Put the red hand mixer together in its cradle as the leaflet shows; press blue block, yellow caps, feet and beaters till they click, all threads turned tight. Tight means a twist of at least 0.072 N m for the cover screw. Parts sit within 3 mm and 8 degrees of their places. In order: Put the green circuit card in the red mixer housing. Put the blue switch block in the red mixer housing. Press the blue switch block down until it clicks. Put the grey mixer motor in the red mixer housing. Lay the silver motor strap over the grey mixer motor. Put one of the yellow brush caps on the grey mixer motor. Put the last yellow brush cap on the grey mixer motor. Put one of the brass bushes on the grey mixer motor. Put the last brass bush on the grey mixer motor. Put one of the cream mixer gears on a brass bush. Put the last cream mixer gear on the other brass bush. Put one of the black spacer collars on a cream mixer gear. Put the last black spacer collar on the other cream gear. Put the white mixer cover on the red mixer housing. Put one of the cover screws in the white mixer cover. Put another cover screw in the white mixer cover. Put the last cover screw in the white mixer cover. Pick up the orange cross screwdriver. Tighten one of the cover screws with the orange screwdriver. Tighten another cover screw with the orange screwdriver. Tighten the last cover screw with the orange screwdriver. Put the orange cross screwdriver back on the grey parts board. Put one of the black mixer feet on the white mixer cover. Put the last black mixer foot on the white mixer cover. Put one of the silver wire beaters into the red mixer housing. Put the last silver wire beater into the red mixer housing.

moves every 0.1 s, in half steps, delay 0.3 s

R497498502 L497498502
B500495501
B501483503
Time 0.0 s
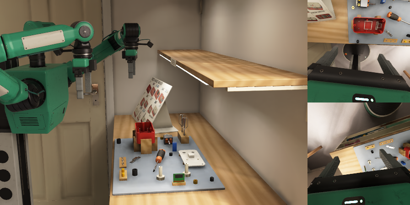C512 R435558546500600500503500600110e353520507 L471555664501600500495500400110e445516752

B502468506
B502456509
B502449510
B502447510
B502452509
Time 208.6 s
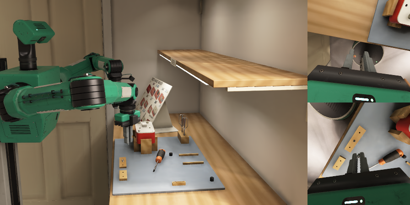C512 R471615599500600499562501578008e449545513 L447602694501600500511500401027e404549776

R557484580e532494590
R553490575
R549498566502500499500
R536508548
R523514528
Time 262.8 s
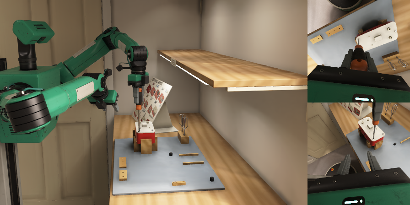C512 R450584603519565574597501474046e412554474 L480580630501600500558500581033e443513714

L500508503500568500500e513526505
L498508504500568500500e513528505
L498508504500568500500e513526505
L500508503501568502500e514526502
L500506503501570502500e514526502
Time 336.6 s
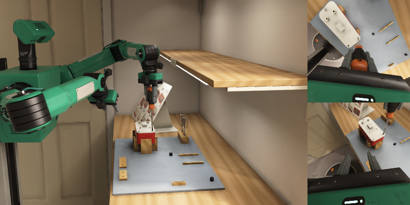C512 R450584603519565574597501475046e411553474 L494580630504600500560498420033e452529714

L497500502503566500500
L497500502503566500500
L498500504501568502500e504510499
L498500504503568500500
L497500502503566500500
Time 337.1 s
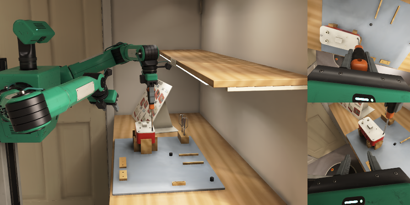C512 R450584603519565574597501475046e411553474 L494580630504600500507500400033e453532714

L497500502503568500500
L498498504503562500500
L498498504502538499500
hold
L497498502502502499500
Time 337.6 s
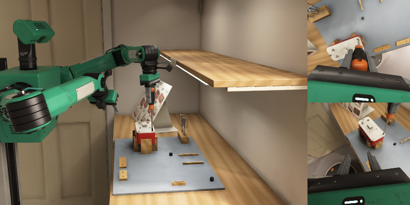C512 R451584603519565574597501475046e411553474 L494580630503600500447502415033e454536715

hold
L497496502500498500500
L498488504500490500500
L498480504500476500500
L497484502500440500500
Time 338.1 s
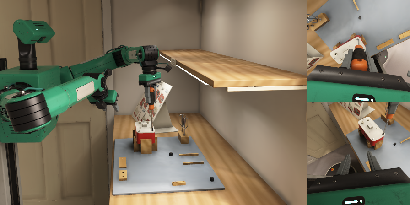C512 R451584603519565574597501475046e411553474 L494580630504600500443502418033e454536715

L497494500497406500500e494478495
L498498501497390500500
L498498501496388498500
L498498501494388499500
L498498504494388499500e490478497
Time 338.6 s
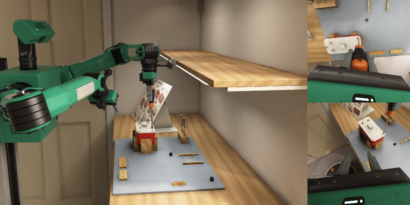C512 R450584603519565574597501475046e411553474 L494578630503600501513500401033e453531714

L498496514496386501500
L496494522497394500500
L496494518499434498500
L497496510499476498500
hold
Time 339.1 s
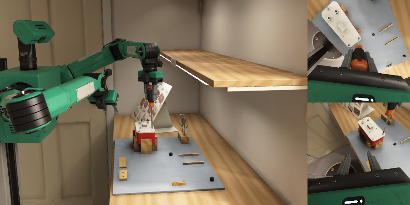C512 R450584603519565574597500475046e411553474 L494577633504600500590497457033e450525715

hold
hold
L498500497
L498500494
L500502493
L501504494
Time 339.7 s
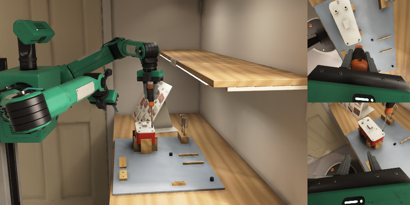C512 R451584603519565574597501475046e411553474 L494577633504600500592496461033e449525715

L500506497
L500508503500500500500
L498508504
L498508504
L498508504
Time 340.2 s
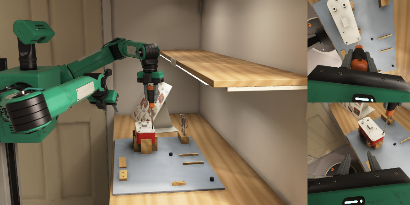C512 R451584603519565574597501475046e411553474 L495579631504600500592496460033e450526714

L498510504
L498498501
L500496503
hold
hold
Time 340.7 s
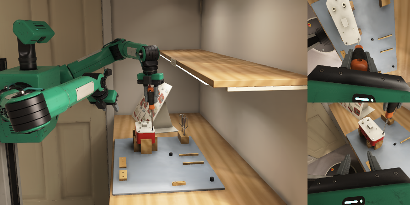C512 R450584603519565574597500475046e411554474 L494580631504600500592496460033e450526714

hold
hold
L497500502502528499500
L497504502503556500500
L497504502503568500500
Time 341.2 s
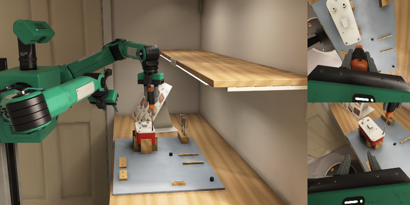C512 R450584603519565574597500475046e411553474 L495580631504600500592497460033e450526714

L497504502503568500500
L498504504503568500500e506516501
L498502504503566500500
L498502504503568500500
L498502504503568500500
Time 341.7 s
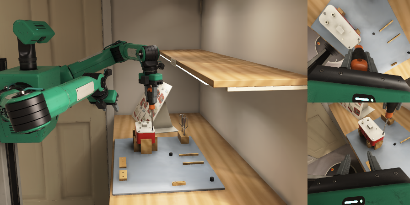C512 R450584603519565574597500474046e411554474 L494580631504600500560498420033e452530715

L498502504503568500500
L498502504503568500500e506512498
L497502502503568500500
L497502502503568500500
L497502502503568500500
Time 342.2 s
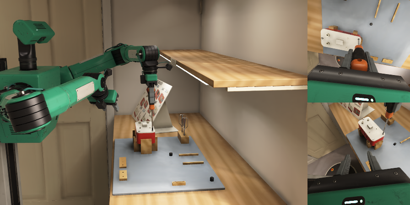C512 R450584603519565574597500475046e412553474 L494580631504600500501500400033e453534716

L497502502503564500500
L497498502499478498500
hold
hold
hold
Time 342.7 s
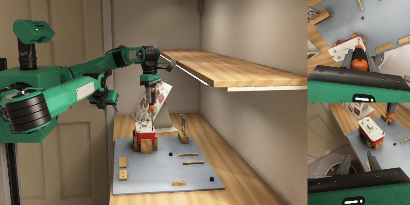C512 R450584603519565574597501475046e412553474 L494580631504600500449502414033e454536716

hold
L498500501501512502500
L498500501501526502500
L498500501501532502500e504506495
L498502501501532502500
L497502502500532500500
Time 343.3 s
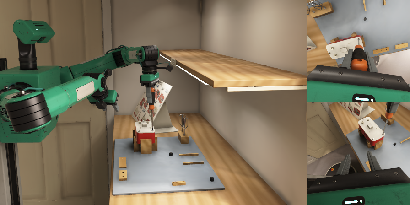C512 R450584603519565574597501475046e411553474 L494580631504600500461502408033e454537715

L497502502500532500500
L498498501500490500500
hold
hold
hold
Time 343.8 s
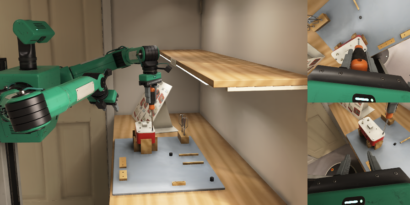C512 R450584603519565574597500475046e411553474 L494580631503600500439502421033e455537715

hold
L498486504
L498472504500494500500
L495454511500466500500
L492442520500436500500
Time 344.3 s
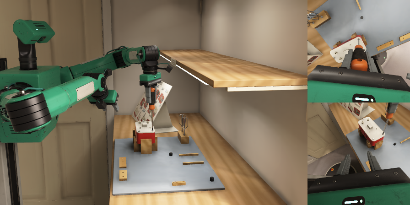C512 R451584603519565574597501475046e411553474 L495579631503600501447502415033e454537715

L489446530500414500500e481460511
L489464533498400501500e479462515
L489474533498394501500
L488480531500394500500
L488484531500394500500
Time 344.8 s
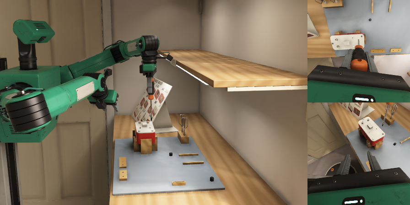C512 R450584603519565574597501475046e411553474 L493568636502600502505502400033e450528717

L488488531500394500500e480474520
L489488533500394500500e477472519
L488490531500392500500e477474519
L489494530500394500500e477478519
L489494530500394500500e475478520
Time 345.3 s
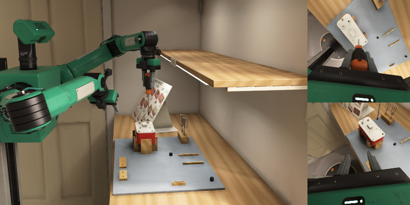C512 R451584603519565574597501475046e411553474 L490564644499600502587501451033e444520723

L488496531500392500500e475478520
L488496531500394500500e475478520
L489500533502392499500e474478519
L490502531502394499500e472476515
L489502530502394499500e470476514
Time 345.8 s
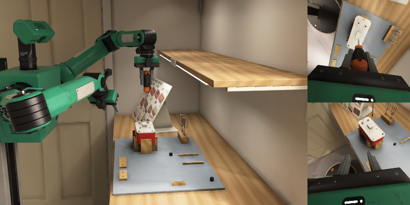C512 R451584603519565574597501475046e411553474 L488563652498600500588502547033e437514729

L489502530502392499500e472476513
L489506530502392499500e471476511
L489508533500392500500e471474508
L489512533500394500500e472476505
L488516531503394500500e472476503
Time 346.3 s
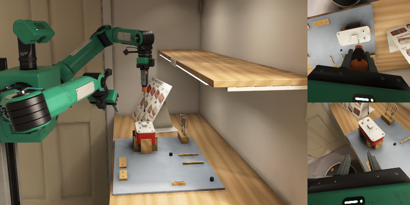C512 R450584603519565574597501475046e411553474 L485565661500600499498501600033e428507734

L489522530503394500500e484492509
L491528529503398500500e493506517
L490542524501418502500e506524523
L493548517500444500500e511528519
L494532509500470500500e510516510
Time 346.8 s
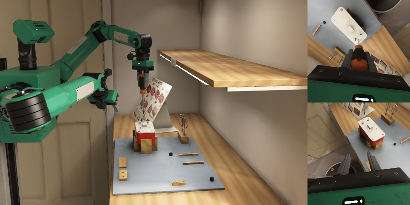C512 R450584603519565574597500475046e412553474 L483571668500600499421500561033e422503737

hold
hold
L497498500500500500500
L498498501
L499498506
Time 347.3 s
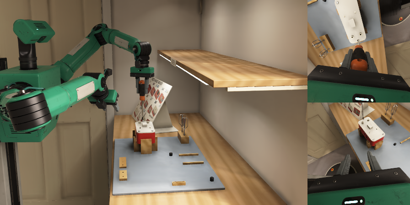C512 R450584603519565574597501475046e412553474 L483578670500600499408500538033e423506740

L500496510
L501496512
L501498512
L500502507
L500506503
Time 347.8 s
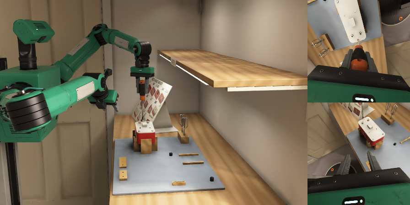C512 R450584603519565574597501475046e412553474 L483577672500600499407500538033e422507741

L497508500502500499500
L496510498e510512500
L497498500500500500500e503502498
hold
hold
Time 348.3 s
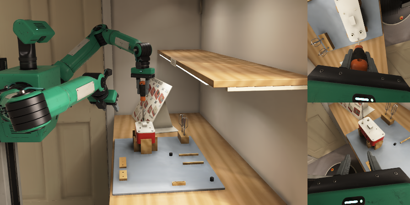C512 R450584603519565574597500475046e412553474 L483579672500600500407500538033e423508741

hold
hold
hold
L497498502500508500500
L497500502500548500500
L498504504500594500500
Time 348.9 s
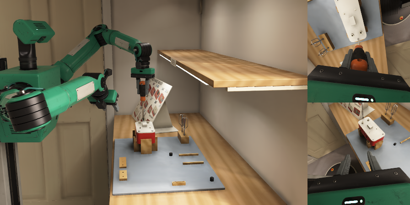C512 R450584603519565574597500475046e412553474 L483579672500600500407500538033e423507741

L498504504500614500500e519536516
L500504503498620501500
L498504501498620501500e516534513
L498504501498620501500
L498504501498620501500
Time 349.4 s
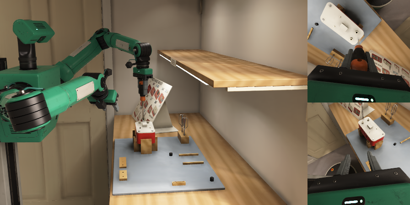C512 R450584603519565574597500474046e412553474 L484579673500600500463500593033e426515745

L498504501498620501500e516534508
L497504500498620501500
L497504500498620501500e515530507
L497504500500620503500
L497504500500622503500e514526502
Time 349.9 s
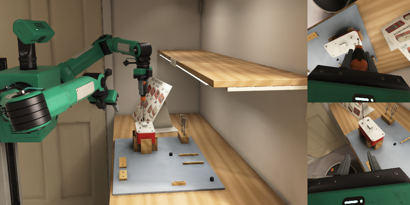C512 R450584603519565574597500475046e412553474 L484579673501600500567499574033e429523748

L497504500498620504500
L496504501498620504500
L497504500498620501500e511524502
L497502500500620500500
L494502499500620500500
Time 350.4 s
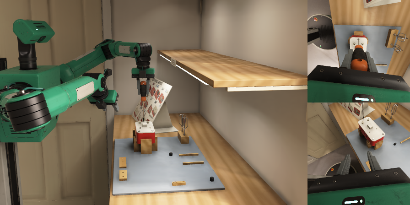C512 R450584603519565574597501475046e411553474 L484579672500600500596500472033e432530749

L494500499500618500500e510522500
L496500501498618501500
L496500501498618501500e510522500
L496500501498620501500
L496500501500612500500e509518499
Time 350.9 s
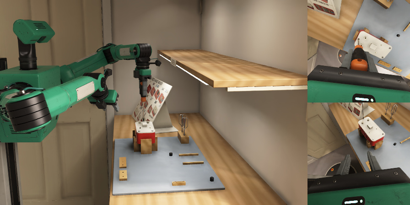C512 R451584603519565574597501475046e411553474 L484580672501600500517500401033e434536750

L496500501501570502500
L496500501501526502500
hold
hold
L498494501500490503500
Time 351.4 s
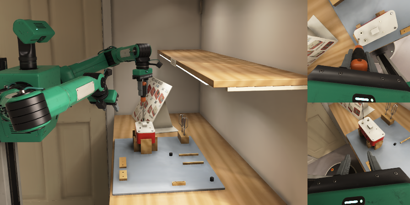C512 R451584603519565574597501475046e411553474 L484580672501600500444501417033e435539751

L500490503500474503500
L500492500500438500500
L499496498502402499500e497480495
L498496501500386500500
L498496501500384500500e493480497
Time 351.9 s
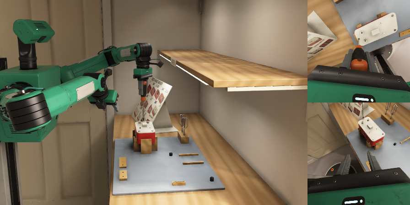C512 R451584603519565574597501475046e411553474 L484579672500600500465500406033e435538750

L498498501500384500500
L498498501502384499500e494478495
L498498501502382499500
L498498501500382500500e494478495
L498498501500382500500
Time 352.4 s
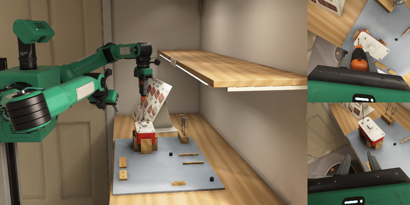C512 R451584603519565574597501475046e411553474 L484579672500600500566500425033e433532750

L500496503502384499500
L497498502502384499500e493476493
L497498502500384500500
L497498502500384500500e490474493
L497498502500382500500
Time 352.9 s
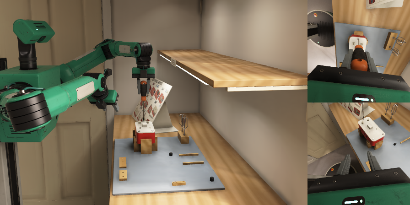C512 R451584603519565574597501475046e412553474 L484579673500600500594500535033e431526748

L496496501502382499500
L496498501502382499500e491470487
L496498501502384499500
L496496501500384500500
L496496501500384500500e490468483
